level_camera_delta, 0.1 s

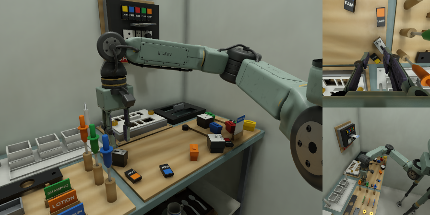R -123 259 498, 0 100 0, -79 0 -62, 37. Base. Camera 343, 0 32 95, 100 1 0

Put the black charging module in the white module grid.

R504500484500454500500
